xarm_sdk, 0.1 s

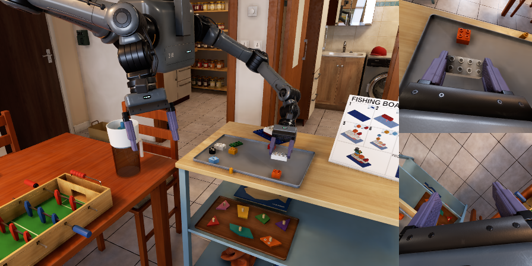R 344 -529 309, 28 -13 -95, -62 -78 -8, 94. L 528 40 62, 4 -77 -63, -100 -6 0, 62. Base. Camera 757 -1036 591, -45 81 -38, 87 48 -2
right.set_servo_cartesian([343.5, -529.2, 309.0, -175.4, -17.2, -40.0])
right.set_gripper_position(850)
left.set_servo_cartesian([527.8, 40.3, 62.2, 180.0, -50.8, -86.7])
left.set_gripper_position(565)
base.move(0.0, 0.0, 0.0)

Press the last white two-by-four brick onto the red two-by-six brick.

right.set_servo_cartesian([342.7, -528.7, 308.5, -175.4, -17.2, -40.0])
left.set_servo_cartesian([502.0, 84.2, 76.2, 179.3, -51.0, -80.7])
left.set_gripper_position(474)
base.move(-0.2, 0.0, 0.0)
